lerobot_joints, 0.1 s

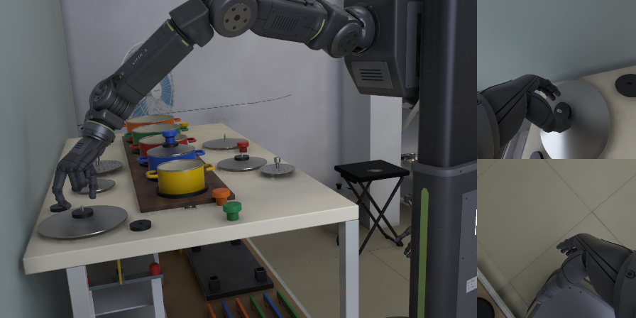R joints 7 23 -59 26 132 -11 28, 275 -276 442, 27 72 -64, 10 -68 -73, 81, tips 13 -10 103, 18 89 104, 3 90 105, -11 90 102, -24 88 86. L joints 30 108 -85 69 82 -40 94, 138 813 901, 0 0 -100, 35 -94 0, 47, tips 13 -9 104, 20 -68 105, 5 -69 105, -8 -35 50, -18 -34 45. Torso joints 728. Base. Camera -790 994 1177, 84 -49 -24, -52 -85 -6
{"right_j1.pos": 7.0, "right_j2.pos": 23.1, "right_j3.pos": -58.9, "right_j4.pos": 25.8, "right_j5.pos": 131.7, "right_j6.pos": -11.2, "right_j7.pos": 28.0, "right_grip.pos": 100, "right_thumb_x.pos": 12.5, "right_thumb_y.pos": -10.4, "right_thumb_z.pos": 103.3, "right_index_x.pos": 17.7, "right_index_y.pos": 89.0, "right_index_z.pos": 104.3, "right_middle_x.pos": 3.3, "right_middle_y.pos": 89.7, "right_middle_z.pos": 105.3, "right_ring_x.pos": -10.5, "right_ring_y.pos": 89.9, "right_ring_z.pos": 102.2, "right_little_x.pos": -23.7, "right_little_y.pos": 87.9, "right_little_z.pos": 85.7, "left_j1.pos": 30.1, "left_j2.pos": 108.0, "left_j3.pos": -85.4, "left_j4.pos": 68.9, "left_j5.pos": 82.1, "left_j6.pos": -40.5, "left_j7.pos": 93.5, "left_grip.pos": 58, "left_thumb_x.pos": 12.8, "left_thumb_y.pos": -9.3, "left_thumb_z.pos": 104.3, "left_index_x.pos": 20.4, "left_index_y.pos": -68.4, "left_index_z.pos": 105.1, "left_middle_x.pos": 4.9, "left_middle_y.pos": -69.0, "left_middle_z.pos": 105.3, "left_ring_x.pos": -8.4, "left_ring_y.pos": -34.5, "left_ring_z.pos": 50.0, "left_little_x.pos": -18.4, "left_little_y.pos": -33.9, "left_little_z.pos": 45.2, "t1.pos": 727.7, "forward.pos": 0.0, "left.pos": 0.0, "turn_left.pos": 0.0}

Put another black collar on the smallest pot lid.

{"right_j1.pos": 7.0, "right_j2.pos": 23.2, "right_j3.pos": -59.1, "right_j4.pos": 25.9, "right_j5.pos": 131.7, "right_j6.pos": -11.1, "right_j7.pos": 28.3, "right_grip.pos": 100, "right_thumb_x.pos": 12.5, "right_thumb_y.pos": -10.3, "right_thumb_z.pos": 103.3, "right_index_x.pos": 17.8, "right_index_y.pos": 89.0, "right_index_z.pos": 104.3, "right_middle_x.pos": 3.3, "right_middle_y.pos": 89.6, "right_middle_z.pos": 105.3, "right_ring_x.pos": -10.6, "right_ring_y.pos": 89.9, "right_ring_z.pos": 102.2, "right_little_x.pos": -23.7, "right_little_y.pos": 87.8, "right_little_z.pos": 85.8, "left_j1.pos": 30.8, "left_j2.pos": 102.0, "left_j3.pos": -74.8, "left_j4.pos": 62.7, "left_j5.pos": 78.4, "left_j6.pos": -49.8, "left_j7.pos": 90.2, "left_grip.pos": 66, "left_thumb_x.pos": 12.8, "left_thumb_y.pos": -6.0, "left_thumb_z.pos": 104.3, "left_index_x.pos": 20.3, "left_index_y.pos": -71.6, "left_index_z.pos": 105.0, "left_middle_x.pos": 4.9, "left_middle_y.pos": -72.7, "left_middle_z.pos": 105.3, "left_ring_x.pos": -8.4, "left_ring_y.pos": -35.4, "left_ring_z.pos": 52.5, "left_little_x.pos": -18.5, "left_little_y.pos": -33.1, "left_little_z.pos": 46.3, "t1.pos": 727.6, "forward.pos": 0.1, "left.pos": 0.0, "turn_left.pos": 0.0}
